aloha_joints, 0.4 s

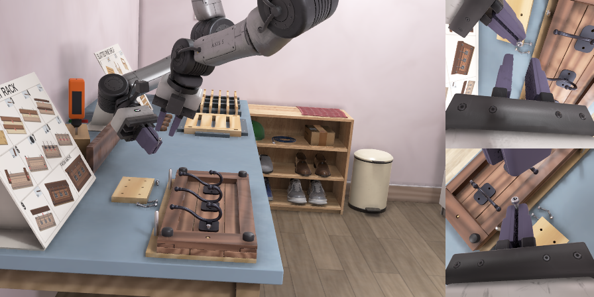R joints -21 5 -35 91 45 -90 66, 50 23 127, -64 52 -57, 63 78 1, 3. L joints -49 22 -45 120 -29 -49 146, 16 62 184, 32 -27 -91, -95 -4 -32, 21. Torso joints 761. Base. Camera -96 1296 462, -1 -97 -25, -100 0 6
[-0.849, 0.387, -0.789, 2.097, -0.505, -0.847, 2.544, 0.22, -0.375, 0.094, -0.610, 1.595, 0.785, -1.564, 1.151, 0.03, 0.761, 0.000, 0.000, 0.000]

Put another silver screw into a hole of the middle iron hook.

[-0.839, 0.377, -0.785, 2.074, -0.508, -0.827, 2.548, 0.22, -0.380, 0.084, -0.599, 1.581, 0.811, -1.570, 1.156, 0.00, 0.761, 0.000, 0.000, 0.000]
